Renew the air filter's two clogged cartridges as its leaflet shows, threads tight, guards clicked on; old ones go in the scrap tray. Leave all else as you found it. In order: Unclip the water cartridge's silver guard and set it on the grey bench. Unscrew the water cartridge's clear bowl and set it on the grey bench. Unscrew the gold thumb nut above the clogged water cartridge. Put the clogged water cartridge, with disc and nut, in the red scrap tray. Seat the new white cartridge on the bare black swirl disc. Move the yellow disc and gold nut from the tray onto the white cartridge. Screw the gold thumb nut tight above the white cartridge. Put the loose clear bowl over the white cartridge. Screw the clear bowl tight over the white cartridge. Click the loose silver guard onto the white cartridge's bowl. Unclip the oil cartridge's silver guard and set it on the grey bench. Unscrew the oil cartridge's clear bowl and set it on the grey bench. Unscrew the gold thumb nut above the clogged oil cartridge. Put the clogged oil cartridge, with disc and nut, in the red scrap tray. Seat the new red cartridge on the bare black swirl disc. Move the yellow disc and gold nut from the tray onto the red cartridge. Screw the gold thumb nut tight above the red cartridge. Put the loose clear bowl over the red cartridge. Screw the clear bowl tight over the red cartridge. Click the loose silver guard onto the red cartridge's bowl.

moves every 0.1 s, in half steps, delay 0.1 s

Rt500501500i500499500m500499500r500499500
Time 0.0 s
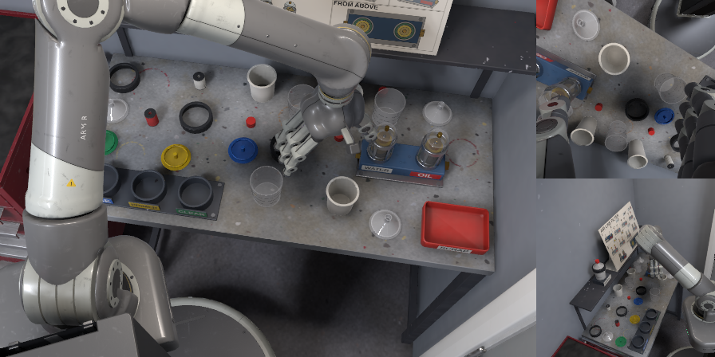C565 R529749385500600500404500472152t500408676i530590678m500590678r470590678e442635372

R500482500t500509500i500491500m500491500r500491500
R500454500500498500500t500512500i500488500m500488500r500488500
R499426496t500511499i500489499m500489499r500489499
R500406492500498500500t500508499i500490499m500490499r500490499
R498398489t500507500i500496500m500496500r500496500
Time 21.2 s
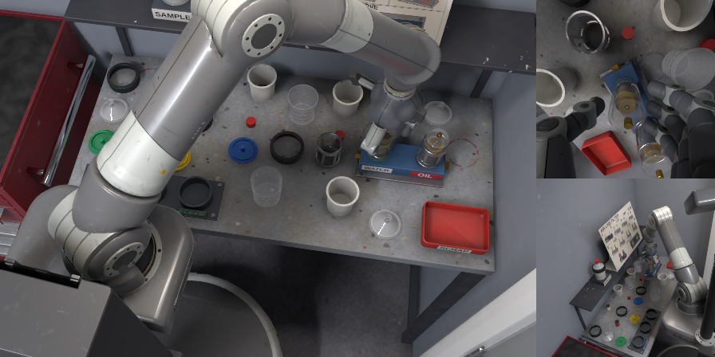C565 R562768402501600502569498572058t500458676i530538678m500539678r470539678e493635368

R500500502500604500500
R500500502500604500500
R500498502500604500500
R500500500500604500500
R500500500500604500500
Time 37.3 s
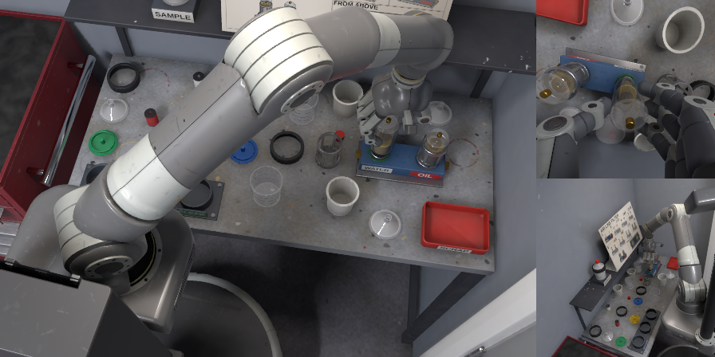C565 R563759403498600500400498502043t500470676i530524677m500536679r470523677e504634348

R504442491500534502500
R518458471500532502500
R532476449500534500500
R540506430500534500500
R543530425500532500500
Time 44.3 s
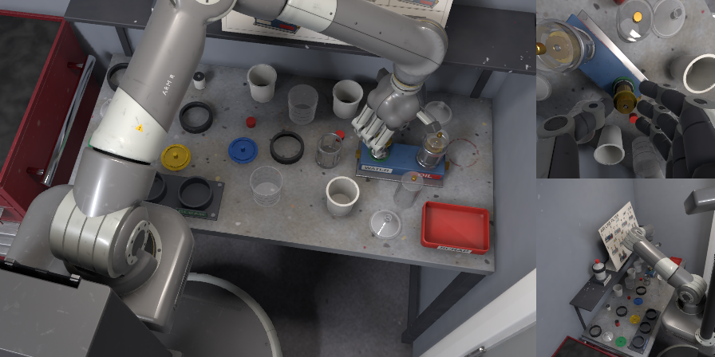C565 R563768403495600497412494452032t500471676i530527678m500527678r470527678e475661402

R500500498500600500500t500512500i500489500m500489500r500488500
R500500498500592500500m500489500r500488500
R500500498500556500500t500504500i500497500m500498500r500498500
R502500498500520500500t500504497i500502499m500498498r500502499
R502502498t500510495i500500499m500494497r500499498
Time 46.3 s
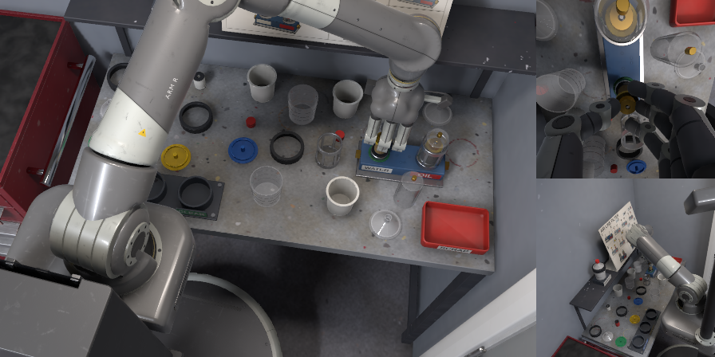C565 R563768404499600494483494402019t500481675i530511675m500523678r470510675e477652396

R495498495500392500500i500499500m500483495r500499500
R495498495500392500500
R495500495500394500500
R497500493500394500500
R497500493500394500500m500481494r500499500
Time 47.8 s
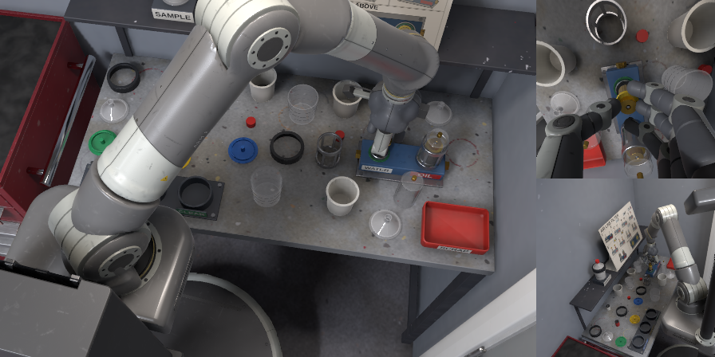C565 R562767402502600506526494596019t500482675i530510675m500524679r470509675e496633361

R502500500500396500500
R502500502500396500500
R502500502500396500500
R502500502500396500500
R499500504500394500500
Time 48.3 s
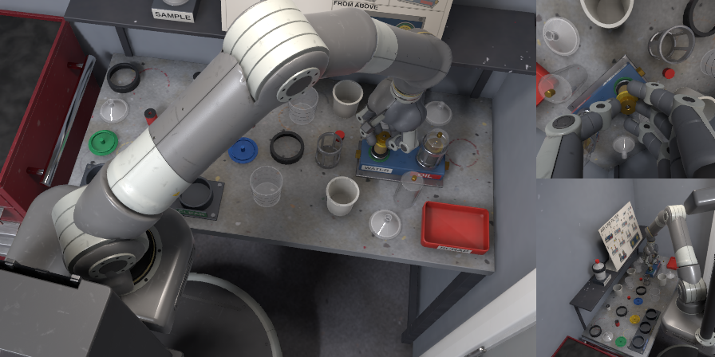C565 R563767402496600504432494573019t500482675i530510675m500524679r470509675e504637352

R499500504500394502500t500513495i500499500m500480493
R497500504500396502500
R497500504500404500500t500510497m500485495
R496500501500440500500t500504499i500501500m500495499
R494500499500480500500t500499500m500501500r500501500
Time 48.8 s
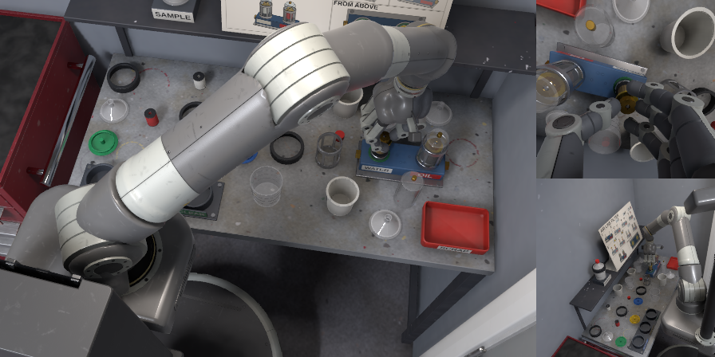C565 R564767403494600499402494483019t500481675i530509675m500523679r470509675e510641347

R494500499500498500500t500499499i500503500m500503500r500502500
Rt500498499i500504500m500504500r500504500
Rt500497499i500505500m500505500r500505500
Rt500493500i500511502r500513502
Rt500492500i500511502m500501499r500513502
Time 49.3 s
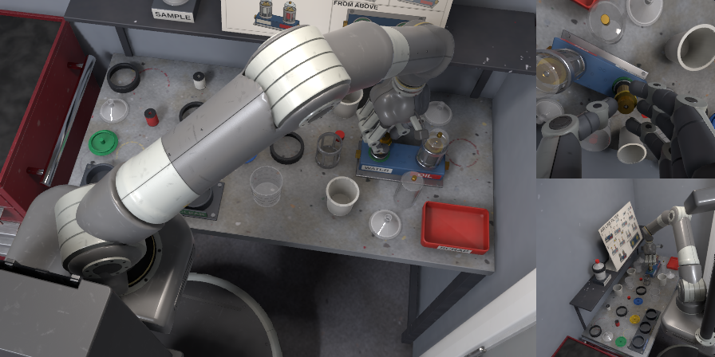C565 R563767403494600499404494474027t500476675i530513675m500527679r470512675e510641347

Ri500510502m500499499r500511502
Rt500498500i500506502
Rr500503501
R500500500500508500500i500502501
R500500500500544500500
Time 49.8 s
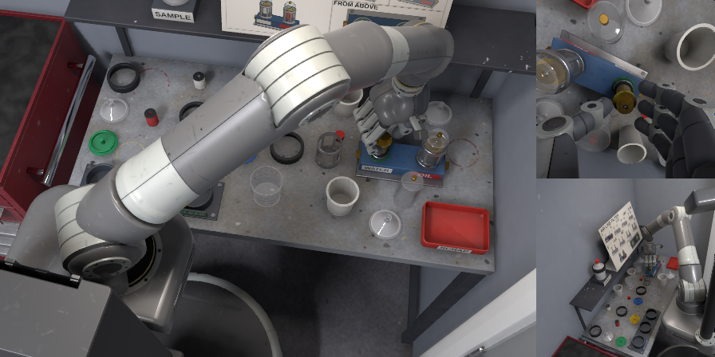C565 R563767403494600499404494474035t500470675i530526678m500528678r470526678e510641347

R500500498500584500500m500499500r500501500
R498500498500602500500
R498500498500606500500
R498500498500606500500
R498500498500604500500
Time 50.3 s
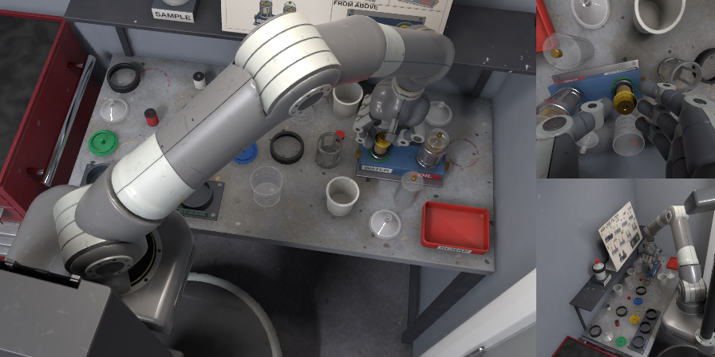C565 R563767402495600503412494547034t500470675i530527678m500527678r470527678e507638350

R498500500500604500500
R498498500500604500500
R498500500500604500500
R498500500500606500500e466490540
R498498500498606500500
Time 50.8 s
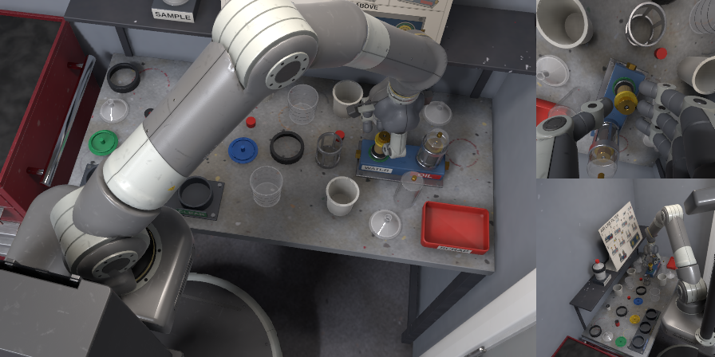C565 R562767402499600506493494600033t500470675i530527678m500527678r470527678e500634357

R498500502498604500500
R498500502500604500500
R500500500500604500500
R500500502500604500500
R497500504498604500500
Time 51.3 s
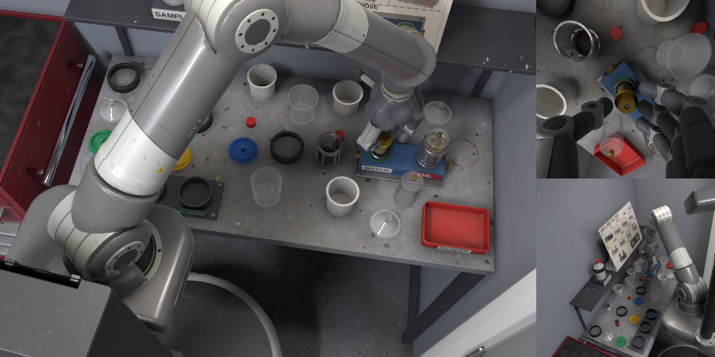C565 R562767402504600504581494559033t500470675i530527678m500527678r470527678e491634369

R500500502498604500500
R500500502500604498500
R500500502500604498500
R500502502500604500500
R500502502500606500500
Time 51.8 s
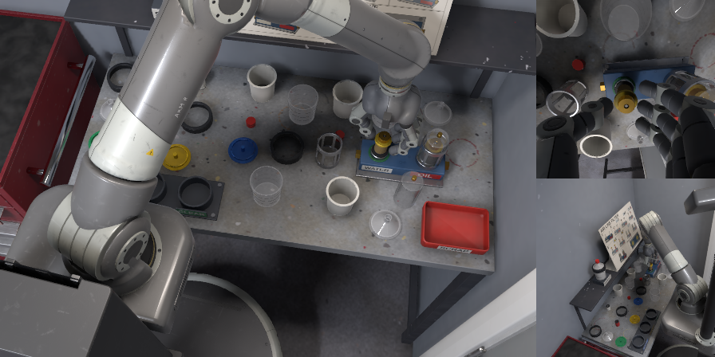C565 R562767403506600498593494463033t500470675i530527678m500527678r470527678e483639382

R502500500498606500500
R502500500498604500500
R502500500500604500500
R502502500500604500500
R502500498500604500500
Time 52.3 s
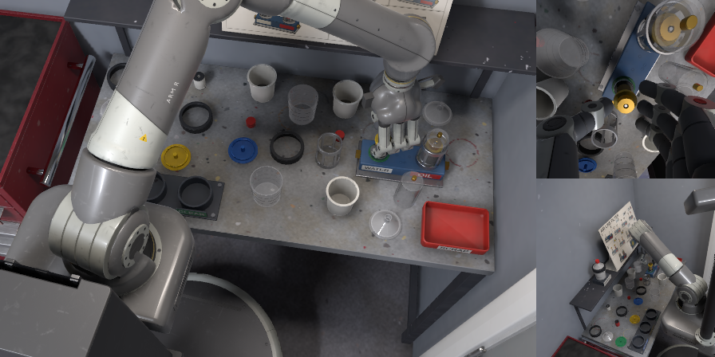C565 R562767403501600494517494402033t500470675i530527678m500527678r470527678e478648393

R502500498500604500500
R502500498500604500500
R500502500500604500500
R500502498500604500500
R500500498500604500500
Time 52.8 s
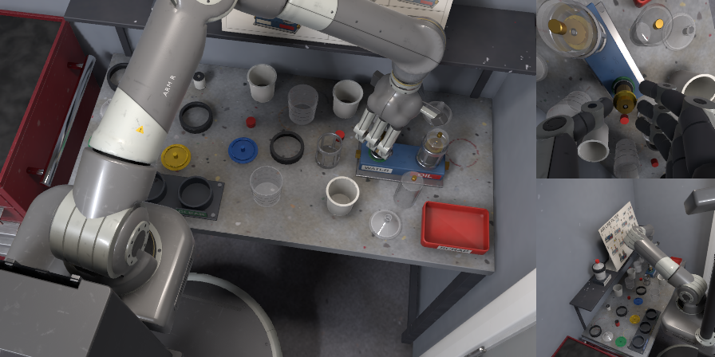C565 R563767403495600496426494433033t500470675i530527678m500527678r470527678e475659401

R500500498500604500500t500503500i500496500m500496500r500496500
R500502498500604500500t500511500i500488500m500488500r500488500
R500502498500598500500i500489500
R502500498500560500500t500510500i500495500m500494500r500495500
R502500498500520500500t500500499m500497499
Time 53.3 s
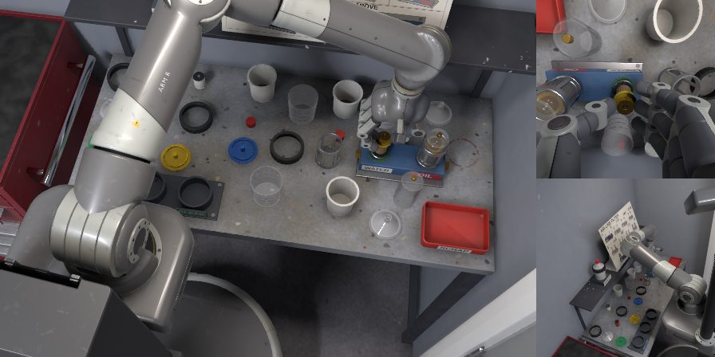C565 R563768403494600502404494526021t500476676i530518678m500521679r470518678e472669407

R502500498t500503498i500499499m500494497r500500499
Rt500506497i500497499m500491497r500497499
Rt500509496i500496498m500490496r500496498
Rt500508497m500490497
R502500500500492500500t500508497i500497499r500497499
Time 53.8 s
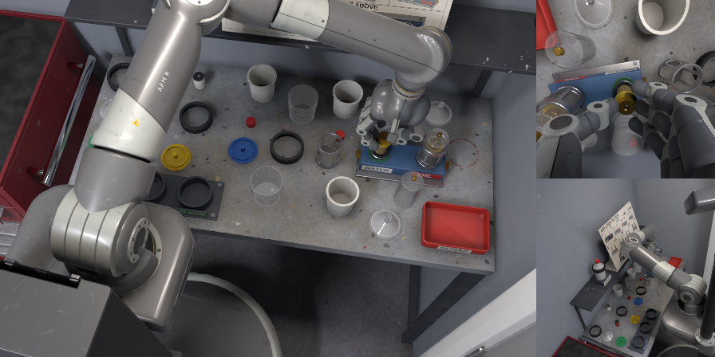C565 R563768402494600502406494534020t500478675i530515677m500522679r470515677e472670407

R502500500500454500500m500489497
R500498502500414500500r500499500
R500498502500398500500t500507498
R499500504500396500500
R499498504500394500500
